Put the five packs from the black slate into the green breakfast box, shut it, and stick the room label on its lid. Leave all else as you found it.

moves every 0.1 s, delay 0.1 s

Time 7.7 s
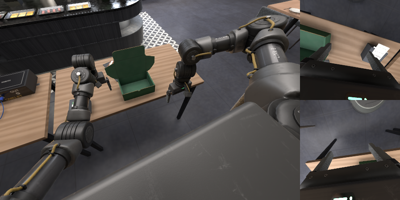C556 R538638347500600500410500457110e594548348 L425635355500600500410500457110e431603281 E474556

hold
R498501502500498500500
R495502505500495500490e493498503
R490504509500490500500e488498505
R484506514500485500492e482500507
R482507518500482500500e479503508
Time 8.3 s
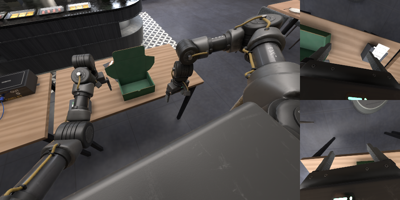C556 R534640351500600500416500445092e590548350 L425636355500600500410500457110e431603281 E474556

R500500500500500500493
hold
R506497494
hold
hold
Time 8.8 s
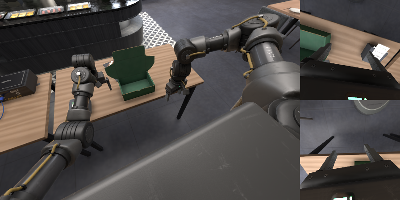C556 R534640351500600500416500445085e589548350 L425635355500600500410500457110e430603281 E474556

R498500501
R496501503500497500500 L495500499501500502500
R494503506500493500492 L492499497503501505500
R489505511500488500500 L484498495507503510500
R483506516500484500487 L477497493509505513500
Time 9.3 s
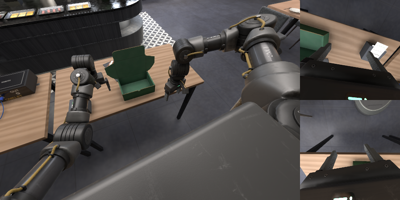C556 R533641353500600500420500439084e588548350 L423635355495600503409497458110e429604280 E474556

R480507518500481500500 L472497492510505515500
R479508519500481500494 L472496491509506515500
R480508519501481500500 L473495490509506516500
R482508519501481500494e475500506 L475494490509507516500
R482508518500481500500 L474493490508507516500
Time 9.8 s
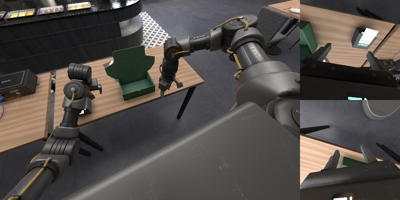C556 R522646363500600500448500415060e575550354 L408632350467591524409476466110e413614266 E474556

R481507518500481500495 L474494489507508515500
R480508519500481500500 L474494488507509515500
R481508519501481500494 L475493487506509516500
R481508519501481500500 L475493487505510516500
R481508519500481501494 L476493486505510515500
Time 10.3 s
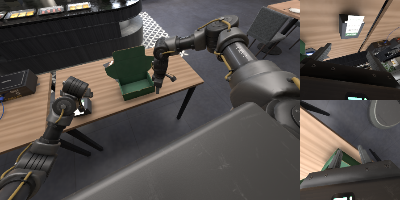C556 R513650372501600500477500403049e565551356 L396630344449577539414456475110e398615257 E474556

R481508518500481500500 L476493485504511515500
R481507518501481500495 L476493484503511515500
R480507519501481500500 L476494483502512515500
R481508519500482500492 L477495482500512514496
R481508519500482500500 L477496480499512514500
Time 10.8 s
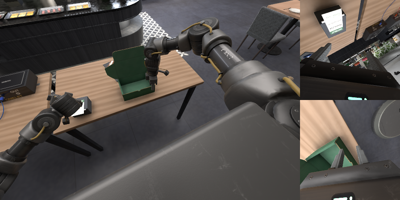C556 R502654383500600500514499401030e547554356 L383626335440557556427433490107e371603241 E474556

R483508517500482500500 L478498480498512513500
R486506514501485500500 L482499483497510510500
R490504510501490500500 L489500489498506506500
L496500495499503503500
R499500502500499501500
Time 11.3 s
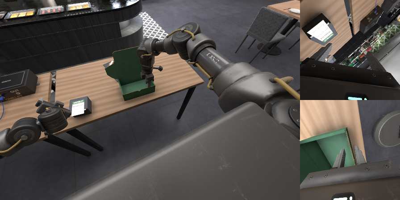C556 R496657390501600500535500406030e536556354 L375625328440549564437422502106e358588236 E474556

hold
R500500500
hold
hold
R501505499500500500497
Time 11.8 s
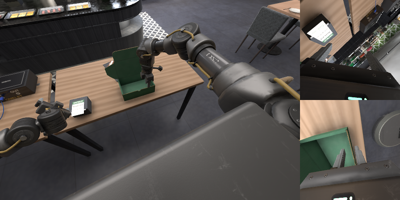C556 R496657390500600500536500407030e536557354 L375626328441549564438422502106e358586235 E474556

R502512499
R502521499
R501525499500500500495
R501523499
R500517500501499500500
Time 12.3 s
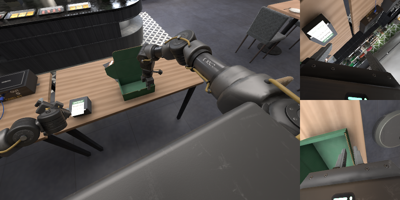C556 R496666389500600500536500407022e534562353 L375625328441549564438422502106e357587235 E474556

R500509500
hold
hold
R500499500500500500478
hold
hold
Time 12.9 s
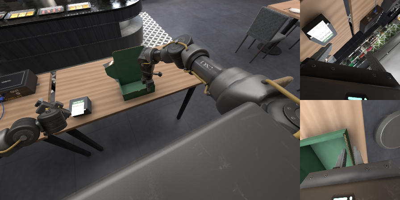C556 R496669389500600500536500407022e532566352 L375625328441549564438422502106e357587235 E474556

hold
R501500500500501500500 L500500499
R506500501500502500500e503496502 L498499496499502501500
R512500503500504500500 L494498493498504503500
R519500505500507500500 L490499488497506505500
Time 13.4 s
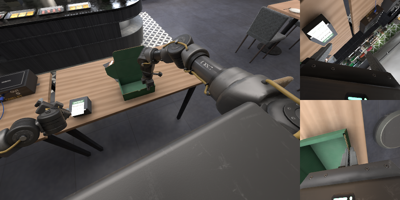C556 R497669389500600500535500406003e533565352 L375625327441549564438422503106e357586235 E474556

R523500506500509500500 L488501484496508507500
R527500507500510500500 L485502481495508507500
R528500507500511500500 L483503479493508507500
R528500507500511500500 L483507477492509506500e492445503
R529500508500511500500 L479508473491509506500e494451497
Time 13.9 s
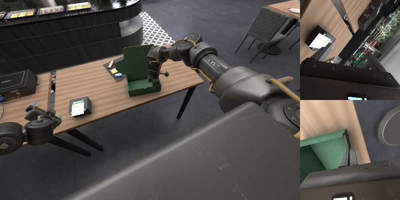C556 R510669393500600500518500402002e545565354 L367626318445548568450415519106e348557236 E474556

R533500510500513500500 L475509467488509506500e491472475
R536500512500515500500 L474511461486510505500e487495451
R537500512500516500500 L475512458485510503500e488505436
R537500513500516500500 L474512456484509502500e493506435
R537500515500515500500 L474512456483507500500e496503441
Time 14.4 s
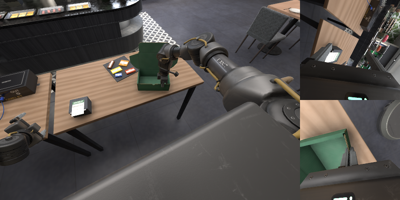C556 R526669398500600500495500400002e554565355 L356630303451557566462418543106e344551219 E474556

R534500515500514500500 L475512455483506498494e500498449
R525500511501510500500 L476514452482504496500e501495458
R514500506501506500500 L477513451482503495496e503491467
L479512451483502493500
R501500501500501500518 L480512451484500492500
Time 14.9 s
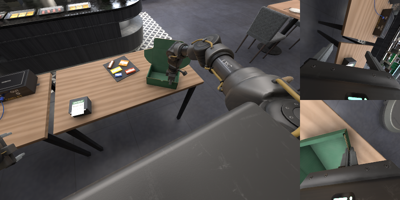C556 R540669404500600500474500403002e559567354 L343637279460577550465437569102e344550193 E474556

L482511451484499491500
R500497500 L485510453484498490500
R500491500 L487509453485497489500
R500481500 L489508454486497488500
R499468498 L491507454487496488500
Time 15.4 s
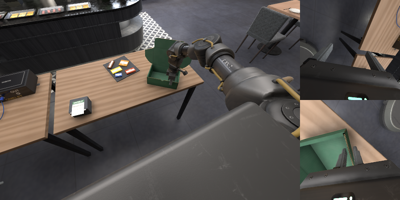C556 R541667404501600500473500404020e562564354 L334643251476594523454468583102e347548179 E474556

R496461490 L493507455488495487500
R490463474 L495506457489494487500
R485470461e530475498 L496504463490495488497
R483475457e525480496 L498502474493496491497
R485480462e517485496 L499501485496497495500
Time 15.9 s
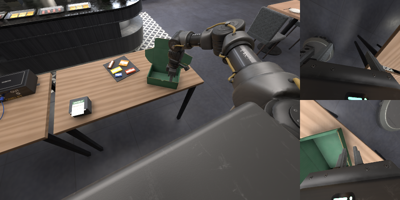C556 R536649392501600501474501404020e576550354 L330645229497600503443496582099e348548176 E474556

R489487473 L500501494498499498500
R494493484 L500500499
R498498493
hold
L500500500
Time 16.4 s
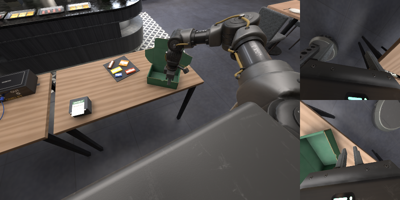C556 R532644382501600500473501404020e578548354 L330646227501600500442500581099e348548176 E474556

hold
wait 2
B500500498
B500500491
B500500479
L501499501 B500500466
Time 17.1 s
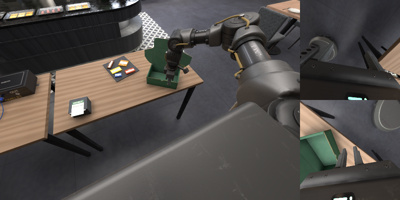C556 R532644382501600500474500404020e578548354 L330646227501600500442500581099e348548176 E474556

R502501501 L501499502 B500500455
R503501501 B500500446
L501499502 B500500437
B500500431
R501500499 B500500426
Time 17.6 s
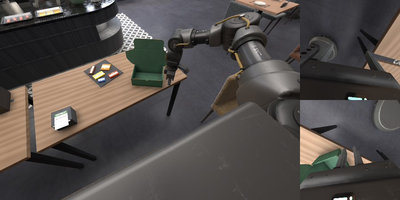C556 R533644382501600500473500404020e579548354 L330646227501600500442500581099e348548176 E474556

B500500423
B500500422
B500500424
L500500500 B500500428
B500500433
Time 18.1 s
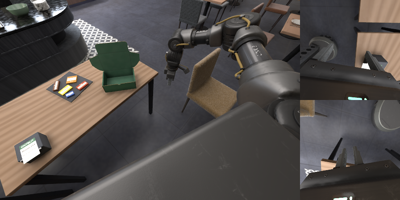C556 R533645382500600500473500404020e579548353 L330646227501600500442500581099e348548176 E474556

B500500440
R499499499 B500500449
L500500498 B500500460
R499499500 B500500471
R498499500 B500500484
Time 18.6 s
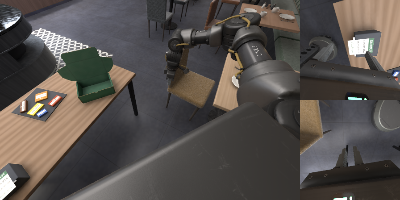C556 R533645382500600500473500404020e580548353 L330646227500600500442500581099e347548177 E474556

L500501498 B501500494
R498500500 B507500500
R499500500 B516500500
R499501502500500500500 L499500502 B526500499
B536500497
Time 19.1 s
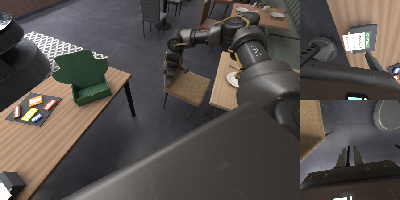C555 R532644383500600501474501404020e577548357 L330646227500600501442500581099e347548179 E474556

B544500497
B551500496
B556500495
B562500495
B566500495
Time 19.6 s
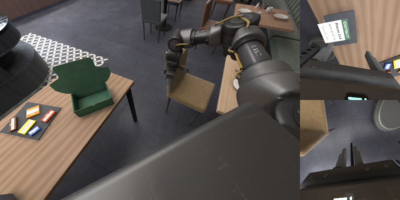C556 R532644383500600500474500404020e577548357 L330646227500600500442500581099e346548180 E474556

B569500495
B569499494
B568499494
B566500496
B563500498
